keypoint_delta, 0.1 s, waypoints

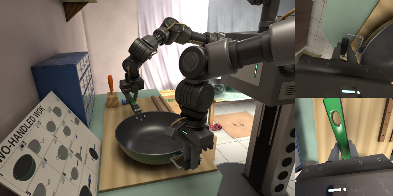R -99 346 862, -13 95 28, 90 -1 44, 29. L 109 371 425, 0 100 0, -44 0 90, 19. Base. Camera 475, -2 36 93, 100 5 0

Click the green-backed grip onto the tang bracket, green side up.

R500500501484499490515500505 L500500499509500483492500517 B500500500
